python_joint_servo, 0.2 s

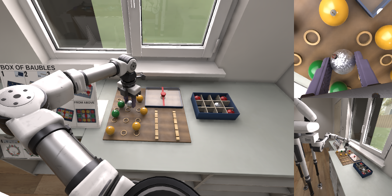R joints -77 106 99 101 74 83 -1, 673 237 51, -9 0 -100, -34 -94 3, 39. Torso joints 545. Base. Head 16 45. Camera 248 22 559, 68 19 -71, 28 -96 0
arm.servo_j([-1.350, 1.842, 1.728, 1.764, 1.299, 1.456, -0.012])
arm.gripper.move(0.039)
torso.move(0.545)
base.move(0.000, 0.000, 0.000)
head.move(0.279, 0.787)

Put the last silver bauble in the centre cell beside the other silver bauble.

arm.servo_j([-1.529, 1.846, 1.676, 1.981, 1.379, 1.318, -0.026])
arm.gripper.move(0.036)
